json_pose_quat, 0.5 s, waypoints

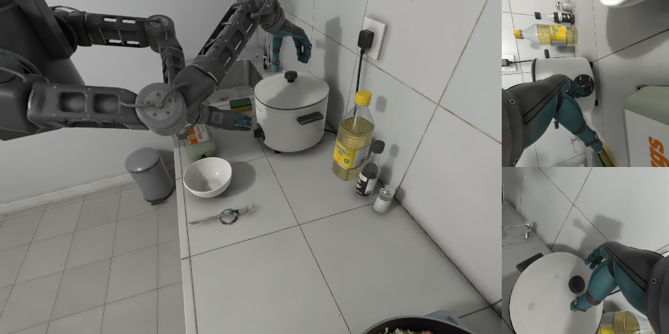R 727 -87 279, 4 -1 -100, 95 32 3, 81, tips 15 -2 124, 21 95 126, 4 93 125, -12 91 123. L 525 -55 82, 41 67 -62, -83 56 5, 96, tips 15 12 123, 21 -106 124, 4 -106 125, -13 -107 122. Camera 437 -827 606, 12 71 -69, 96 -26 -10
{"right": {"position": [0.727, -0.087, 0.279], "rotation": [0.020, 0.582, 0.813, 0.008], "gripper": 0.081, "thumb": [0.015, -0.002, 0.124], "index": [0.021, 0.095, 0.126], "middle": [0.004, 0.093, 0.125], "ring": [-0.012, 0.091, 0.123]}, "left": {"position": [0.525, -0.055, 0.082], "rotation": [0.373, -0.411, 0.801, 0.225], "gripper": 0.096, "thumb": [0.015, 0.012, 0.123], "index": [0.021, -0.106, 0.124], "middle": [0.004, -0.106, 0.125], "ring": [-0.013, -0.107, 0.122]}}

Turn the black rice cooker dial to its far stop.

{"right": {"position": [0.641, -0.118, 0.328], "rotation": [0.019, 0.583, 0.812, 0.007], "gripper": 0.096, "thumb": [0.015, -0.013, 0.123], "index": [0.021, 0.105, 0.125], "middle": [0.004, 0.106, 0.125], "ring": [-0.012, 0.106, 0.122]}, "left": {"position": [0.525, -0.056, 0.082]}}
